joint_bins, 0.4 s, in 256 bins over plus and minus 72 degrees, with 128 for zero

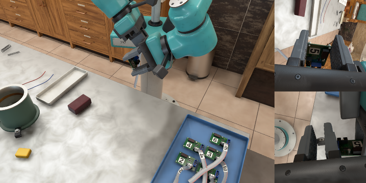R joints -23 35 91 22 43 -85, 625 23 1064, 10 62 -78, 99 -1 11, 16. L joints -12 46 73 46 58 156, 708 -1 1047, 5 -86 -51, -22 -50 84, 39. Camera 1184 95 1395, -72 -13 -68, -16 99 -1

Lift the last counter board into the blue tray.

128 129 128 128 127 128 19 129 128 128 130 128 133 70
